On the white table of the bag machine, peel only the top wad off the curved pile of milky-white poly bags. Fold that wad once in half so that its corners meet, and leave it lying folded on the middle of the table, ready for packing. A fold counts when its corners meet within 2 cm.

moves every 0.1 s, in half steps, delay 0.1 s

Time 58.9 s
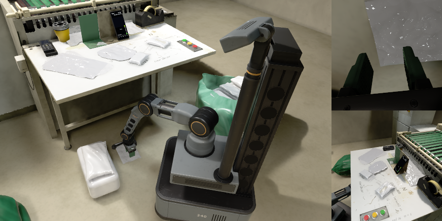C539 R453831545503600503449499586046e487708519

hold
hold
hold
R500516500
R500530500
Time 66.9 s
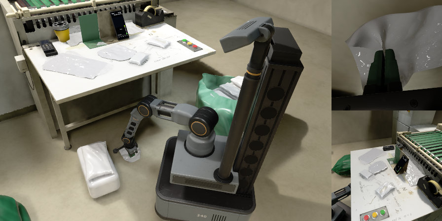C539 R457833541508599511439496579002e486709517

R535500456514474488500
R534506452509472490500
R533504449506472495500
R533504447504474495500
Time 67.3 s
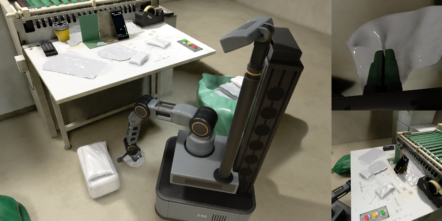C539 R464833532512597520426495568002e482704511

R529504448504474495500
R518502468
R505500489500494500500
hold
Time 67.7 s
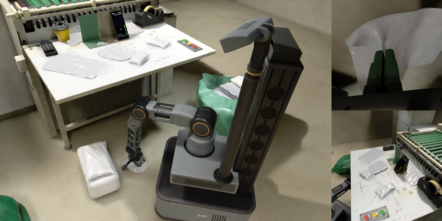C539 R470833522511596525416496554002e479703504

hold
hold
R512500476501488498500
R522500450503478497500
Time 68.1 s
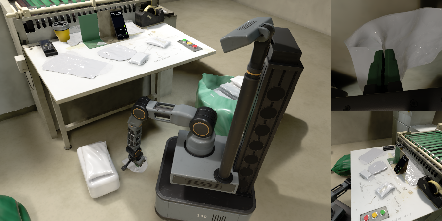C539 R470833522511596525415496553002e479703504

R522500436503476497500
R518498434503478497500
R515496431503482499500
R511496430502484501500
